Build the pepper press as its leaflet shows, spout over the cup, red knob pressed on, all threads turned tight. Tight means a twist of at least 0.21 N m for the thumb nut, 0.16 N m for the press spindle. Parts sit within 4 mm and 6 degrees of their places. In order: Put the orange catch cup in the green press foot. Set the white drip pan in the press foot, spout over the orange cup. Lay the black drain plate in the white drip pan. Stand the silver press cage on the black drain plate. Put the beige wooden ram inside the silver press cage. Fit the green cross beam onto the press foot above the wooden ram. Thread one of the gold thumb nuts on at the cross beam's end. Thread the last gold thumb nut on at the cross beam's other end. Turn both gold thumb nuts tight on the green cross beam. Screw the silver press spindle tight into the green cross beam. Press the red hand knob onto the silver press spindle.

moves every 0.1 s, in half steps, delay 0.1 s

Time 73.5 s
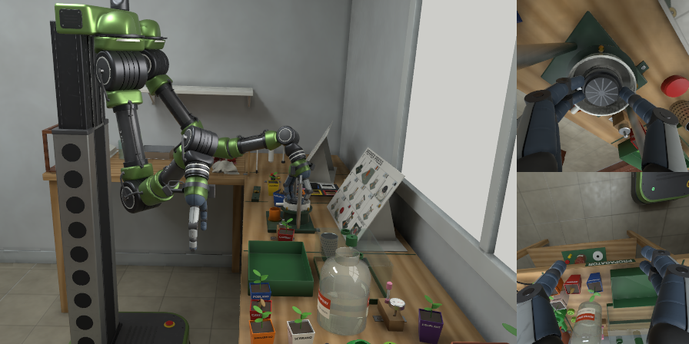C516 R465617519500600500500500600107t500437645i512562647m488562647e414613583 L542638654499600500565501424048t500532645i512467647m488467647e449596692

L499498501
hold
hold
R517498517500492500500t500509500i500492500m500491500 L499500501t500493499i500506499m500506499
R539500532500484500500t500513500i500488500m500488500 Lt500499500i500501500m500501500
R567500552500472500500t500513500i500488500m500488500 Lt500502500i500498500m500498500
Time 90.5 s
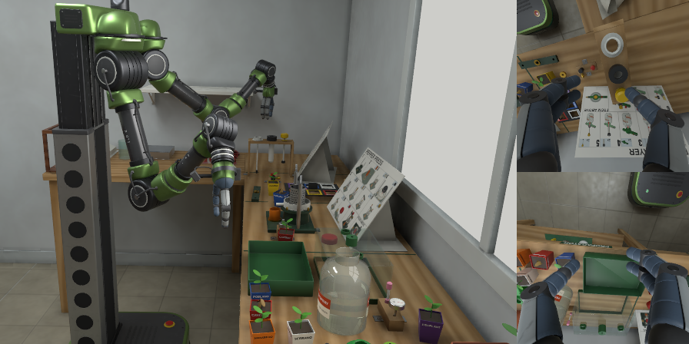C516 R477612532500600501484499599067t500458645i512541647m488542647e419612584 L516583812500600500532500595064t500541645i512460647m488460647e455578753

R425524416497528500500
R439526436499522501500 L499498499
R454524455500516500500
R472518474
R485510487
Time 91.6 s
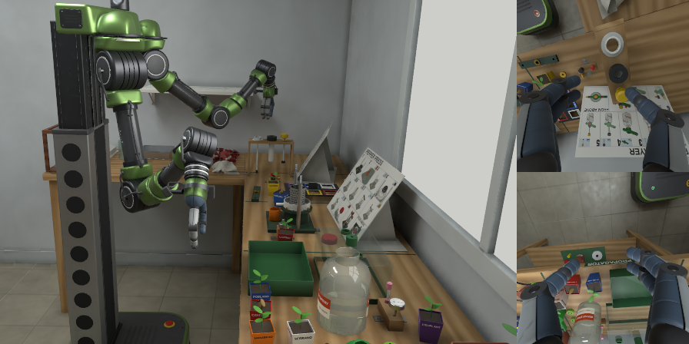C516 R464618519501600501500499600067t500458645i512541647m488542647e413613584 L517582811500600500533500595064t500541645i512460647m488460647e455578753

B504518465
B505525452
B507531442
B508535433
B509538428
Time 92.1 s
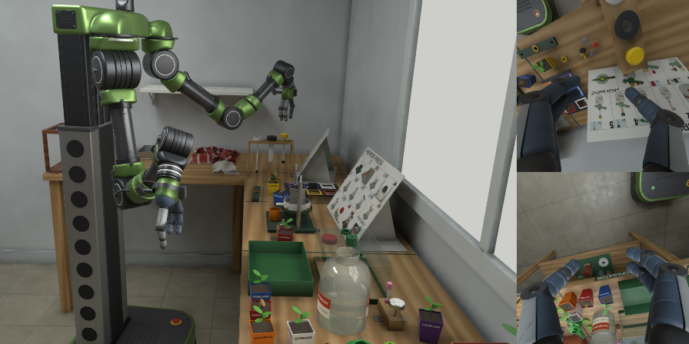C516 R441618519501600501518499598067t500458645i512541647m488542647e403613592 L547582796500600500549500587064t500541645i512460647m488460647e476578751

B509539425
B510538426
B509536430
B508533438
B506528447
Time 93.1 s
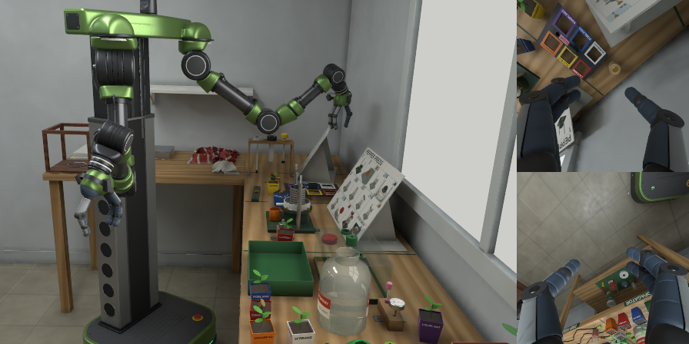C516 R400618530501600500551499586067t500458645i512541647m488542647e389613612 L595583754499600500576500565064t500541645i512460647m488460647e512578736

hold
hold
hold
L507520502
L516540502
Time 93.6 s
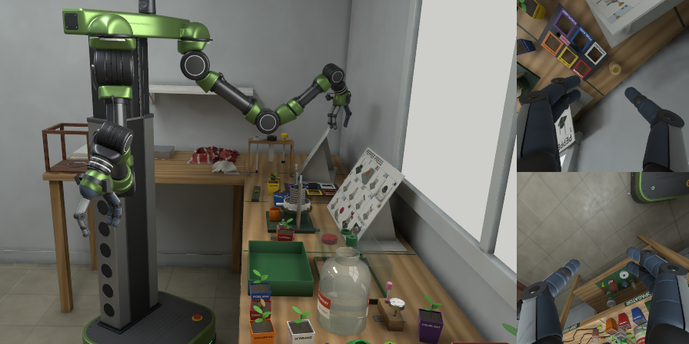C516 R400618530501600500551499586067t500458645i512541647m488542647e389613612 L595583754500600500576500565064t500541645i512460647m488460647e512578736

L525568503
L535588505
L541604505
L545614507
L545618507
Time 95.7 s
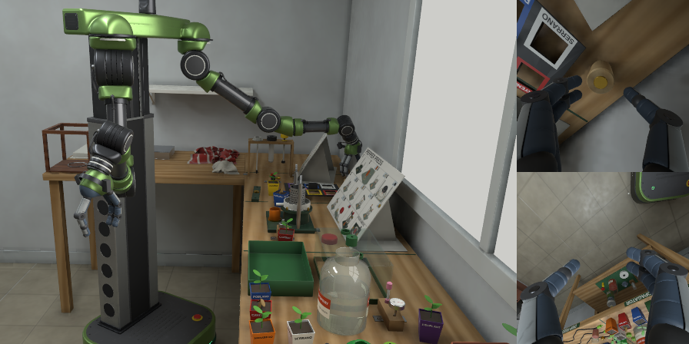C516 R400618530501600500551499586067t500458645i512541647m488542647e389613612 L612640757500600500577500564056t500537645i512464647m488464647e513576736

L496534498499498499500t500495500i500505500m500505500
Lt500495500i500505500m500505500
Lt500495500i500505500m500506500
L497498500500500500500t500495500i500506500m500506500
Lt500499500i500501500m500506500
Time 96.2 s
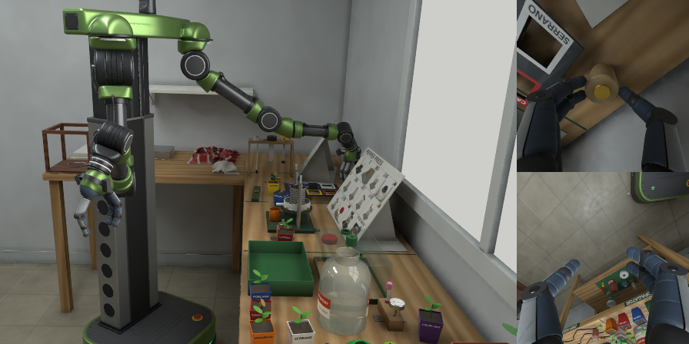C516 R400618530501600500551499586067t500458645i512541647m488542647e389613612 L612646756500600500576500564044t500531646i512470647m488471647e513576736

Lt500497499i500503499m500503499
Lt500491498i500506498m500506498
Lt500486496i500510497m500509497
Lt500485496m500510497
L497494500i500511497
L496474501i500511498
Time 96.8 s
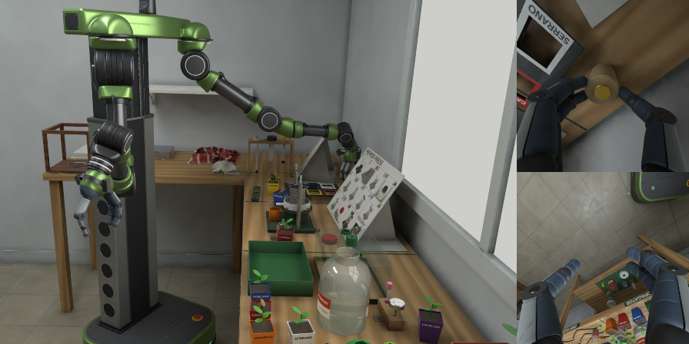C516 R400618530501600500551499586067t500458645i512541647m488542647e389613612 L612646756500600500577500564041t500529645i512471646m488472647e513576736

L496448501
L497416500
L496392498
L492372497
L482364493
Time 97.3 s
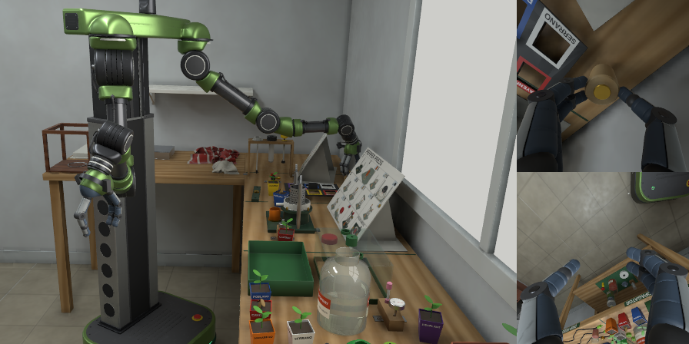C516 R400618530501600500551499586067t500458645i512541647m488542647e389613612 L612633756500600500576500564041t500529645i512471647m488472647e512578736

L461370482500502500500
L437386472
L409412460499504501500
L389436451499506501500
L375458445499506501500
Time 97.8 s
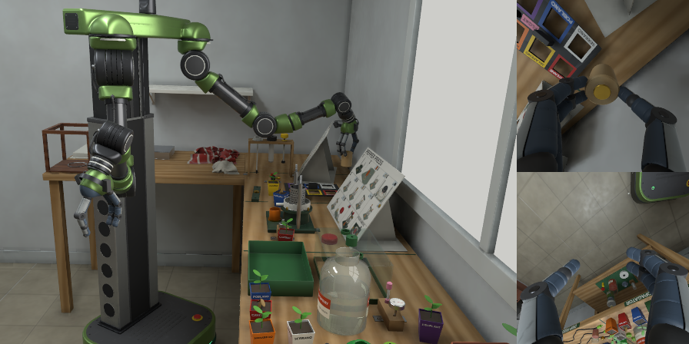C516 R400618530501600500551499586067t500458645i512541647m488542647e389613612 L602610751501600500577499563041t500529645i512471647m488472647e505586734

L371470441500508503500
L371476438500508503500
L373476434500510503500
L377476427500512503500
L384474420499514501500
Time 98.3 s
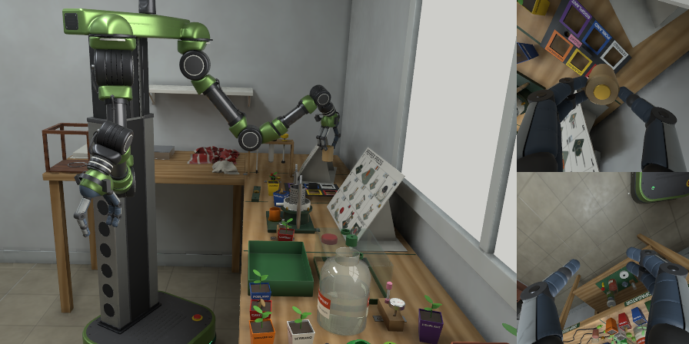C516 R400618530501600500551499586067t500458645i512541647m488542647e389613612 L577604739501600500581500559041t500529645i512471647m488472647e490599728

L393470409500516500500
L400468402501518501500
L409468393500522503500
L416468389499526501500
L423466385499528499500
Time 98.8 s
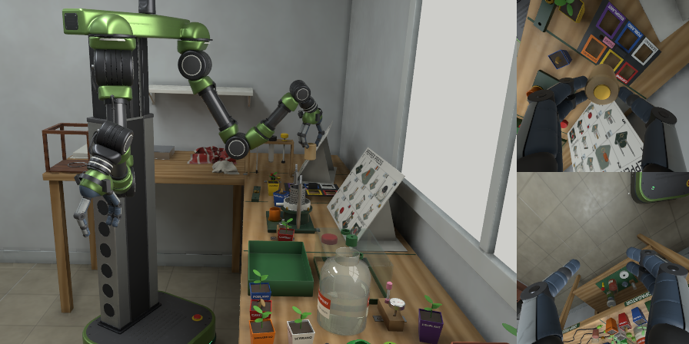C516 R400618530501600500551499586067t500458645i512541647m488542647e389613612 L557598720501600500587499549041t500529645i512471647m488472647e481604720

L432462383497528494500
L439460378496528490500
L447458376495530489500
L456458373493530487500
L466458372493530490500
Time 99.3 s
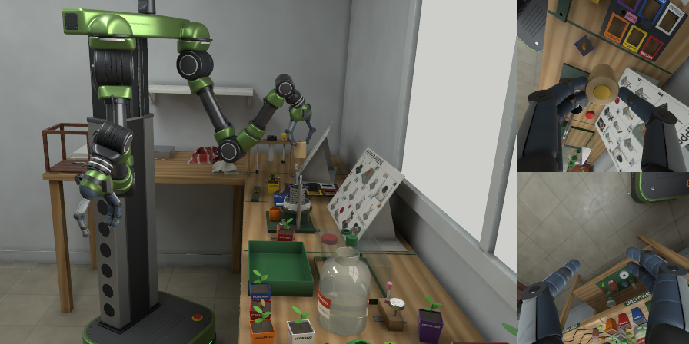C516 R400618530501600500551499586067t500458645i512541647m488542647e389613612 L545590695506600498595495530041t500529645i512471647m488472647e477605710

L477460369494530494500
L487462368496530498500
L499464366500528503500
L507466369503524506500
L511472387504518507500
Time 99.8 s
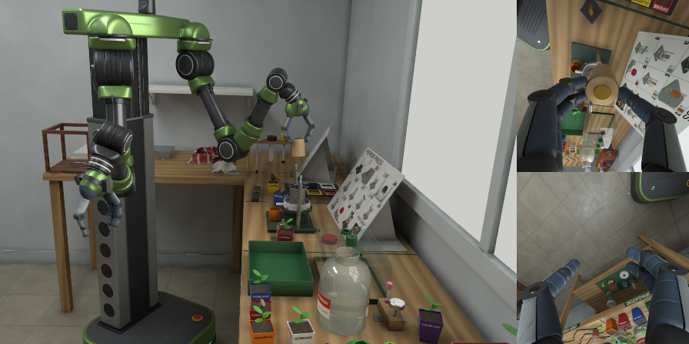C516 R400618530501600500551499586067t500458645i512541647m488542647e389613612 L542583668508600495599493510041t500529645i512471647m488472647e480598696

L508480412505514509500
L500488448507510510500
L492494477507506510500
L490498496
hold
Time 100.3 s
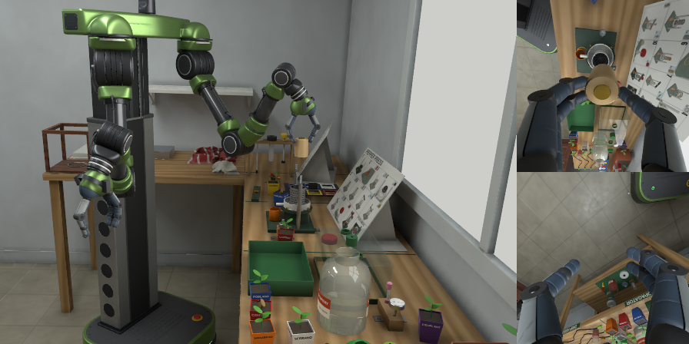C516 R400618530501600500551499586067t500458645i512541647m488542647e389613612 L542580654501600499600499502041t500529645i512471647m488472647e484592688

hold
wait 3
L500498506
hold
hold
L500500506
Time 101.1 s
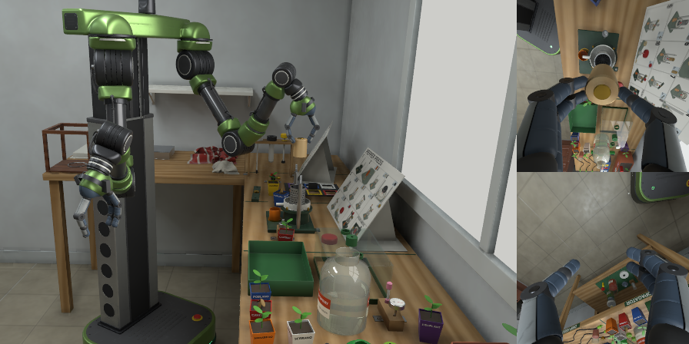C516 R400618530501600500551499586067t500458645i512541647m488542647e389613612 L542580654500600499600500502041t500529645i512471647m488472647e484592688

hold
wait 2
L499496501
R499490501e501490499 L499488501e501488499
R499474501e501476499 L499474501e501474499
R499454501e500458497 L498456504e503456497
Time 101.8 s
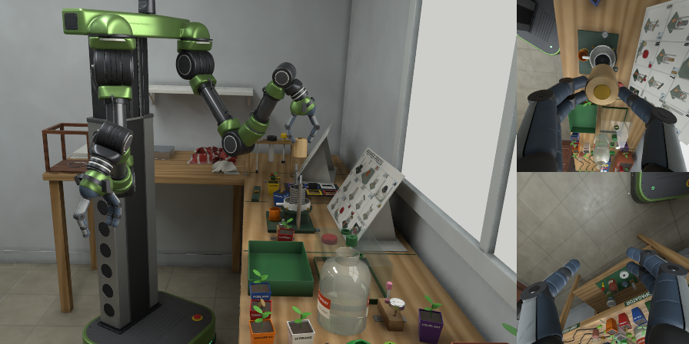C516 R400617530501600500551499586067t500458645i512541647m488542647e389612611 L542579654500600499600500502041t500529645i512471647m488472647e484591688

R498438504e503448494 L498440504e504444496
R498432504e502444493 L498432504e506438494
R498436504e502444496 L498436504e504438496
R500440503e502444496 L500440503e503440497
R499444501e501444499 L500444503e501444499
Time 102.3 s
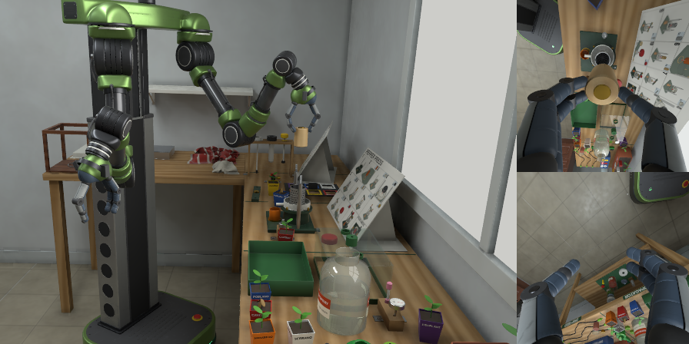C516 R399606530501600500551499586067t500458645i512541647m488542647e389601611 L542568654500600499600500502041t500529645i512471647m488472647e485580688

R499444501e501444499 L499444501e501444499
R499446501e500444500 L497446503e500444500
R500452503e500446506 L497452503e497448503
R500468503e498458507 L498468504e496462504
hold
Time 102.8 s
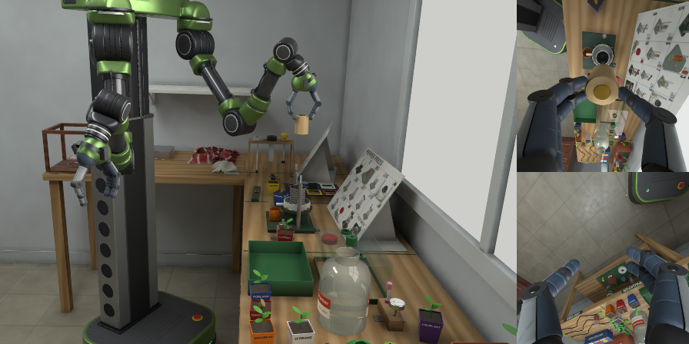C516 R400595530501600500551499586067t500458645i512541647m488542647e389591611 L542557654500600499600500502041t500529645i512471647m488472647e484570688

hold
hold
hold
L499518501501500501500
L499544501
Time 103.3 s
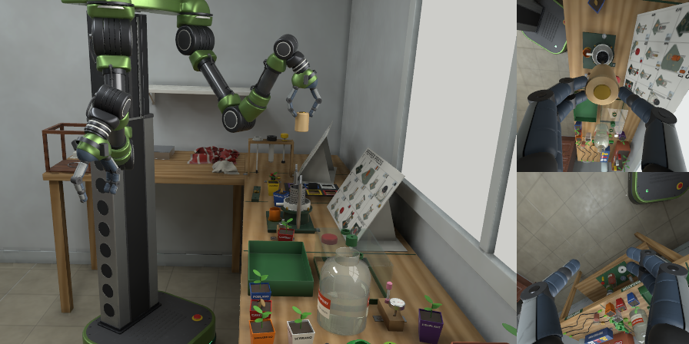C516 R400594530501600500551499586067t500458645i512541647m488542647e389589612 L542557654500600500600500502041t500529645i512471647m488472647e484569689

L499576501503500500500
L500600503503500500500
L500618503
L500628503
L499632501
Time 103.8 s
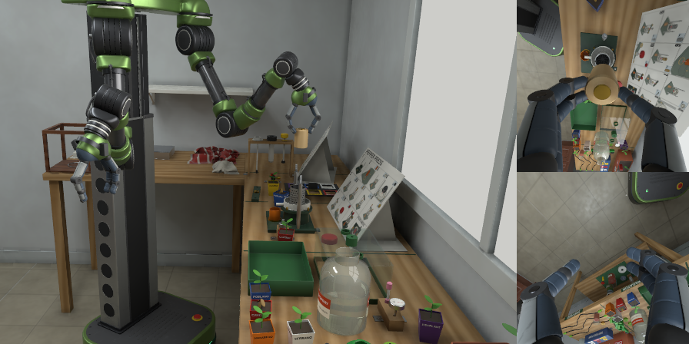C516 R400594530501600500551499586067t500458645i512541647m488542647e389589612 L542576654499600502600501502041t500529645i512471647m488472647e475577695

L497632503500500500500
L497620503
L497606503
L497584503
L498564504
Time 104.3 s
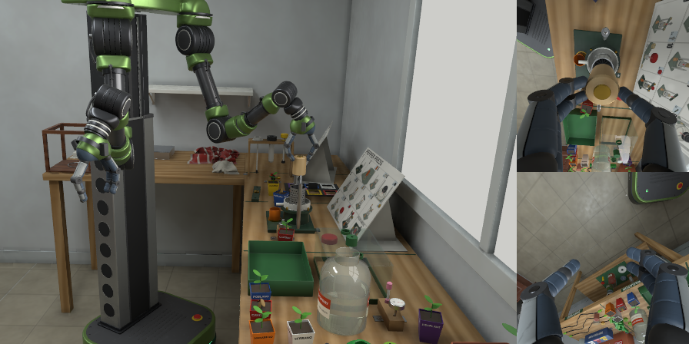C516 R400594530501600500551499586067t500458645i512541647m488542647e389589612 L542602654499600502600501502041t500529645i512471647m488472647e466583703

L500538503
hold
hold
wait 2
L497508503
L497520503499500501500
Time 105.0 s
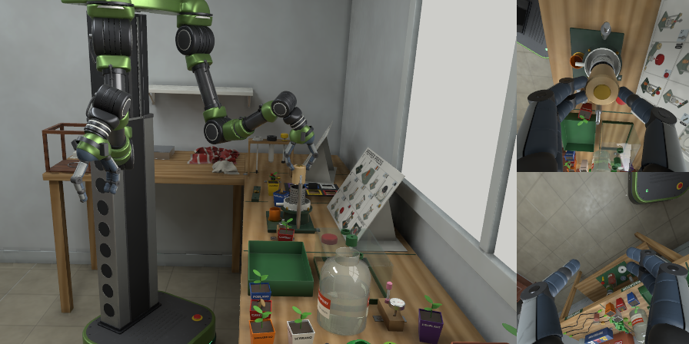C516 R400594530501600500551499586067t500458645i512541647m488542647e389589612 L542605654499600502600501502041t500529645i512471647m488472647e465584704

L497526503
L498524504
L497530503
L497538503
L499546501
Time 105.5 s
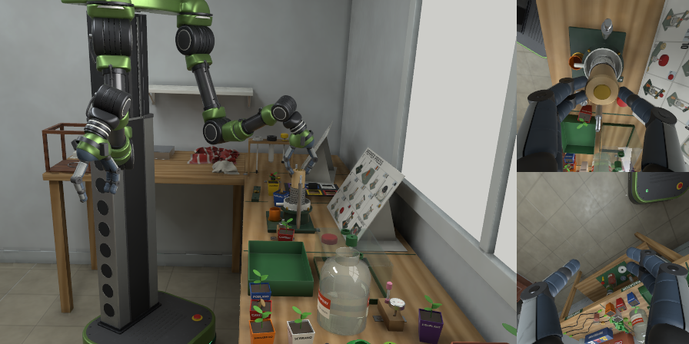C516 R400594530501600500551499586067t500458645i512541647m488542647e389589612 L542612654499600501600501502041t500529645i512471647m488472647e463585706

L499548501
L499548501
L497542503
L497530503
hold
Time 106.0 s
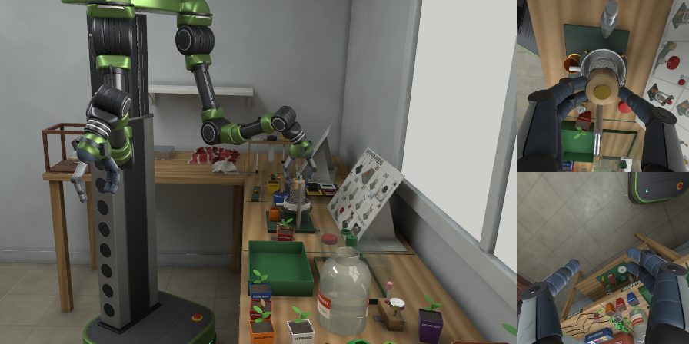C516 R400594530501600500551499586067t500458645i512541647m488542647e389589612 L542620654499600501600501502041t500529645i512471647m488472647e461586707

hold
hold
hold
R521498508500496500500t500504500i500496500m500496500 L499500501t500491498i500509498m500508498
R546498514500490500500t500505500i500495500m500495500 Lt500497499i500503499m500503499
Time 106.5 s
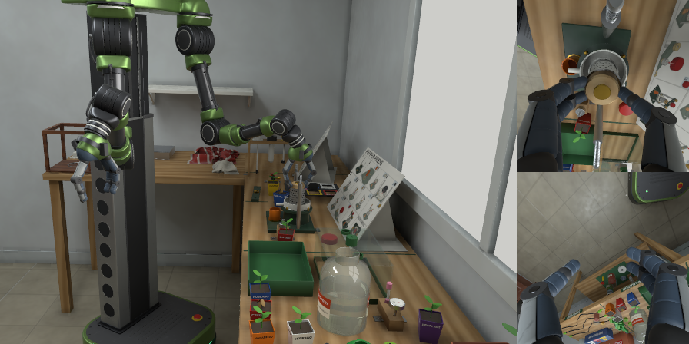C516 R400594530501600500551499586066t500458645i512541647m488541647e389589612 L542622654499600501600501502041t500529645i512471647m488472647e461586708

R579498524500484500500t500505500m500495500 Lt500501500i500499500m500499500
R600498532500480500500t500505500i500495500m500495500 Lt500502500i500498500m500498500
R615498542500476500500t500503500i500498500m500498500 L500496503t500503500i500497500m500497500
R623498551499474499500t500507499i500494499m500495499 L500490503t500504500i500496500m500496500
R625498558499472499500t500502500i500498500m500498500 L500470503t500507500i500493500m500492500
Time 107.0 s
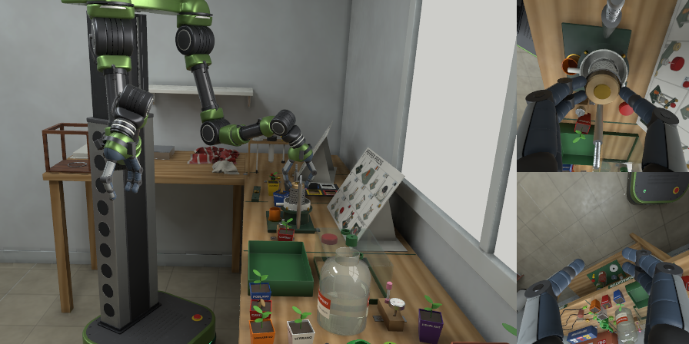C516 R422594537500600500537500593049t500467645i512533647m488534646e393589613 L542621654499600501600501502050t500534645i512467647m488468647e461586708

R625498563499472499500t500499500 L498448507500496500500
R622498569500472500500i500501500 L497422520500478500500
R619500575501472499500 L495408535500456500500
R617500582501472499500 L495414549501432499500
R613500586501472499500 L494430561501416499500
